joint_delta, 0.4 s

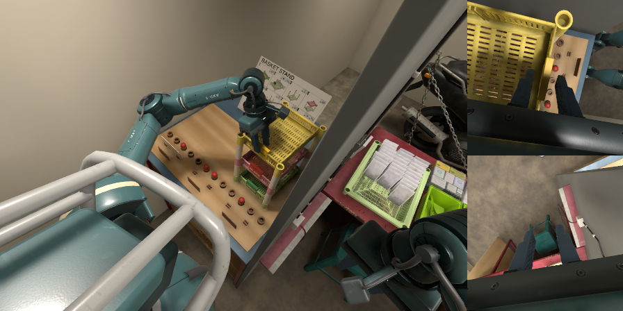R joints 132 41 -93 103 -52 106 -113, 359 -161 471, 0 0 -100, 0 100 0, 32. L joints 87 50 -64 92 -78 97 -37, 493 215 340, 5 -35 -94, -99 -13 -1, 32. Torso joints 464. Base. Camera 140 -69 897, 37 44 -82, 81 -59 5

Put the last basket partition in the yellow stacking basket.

L526574531498537570452500 B500500500
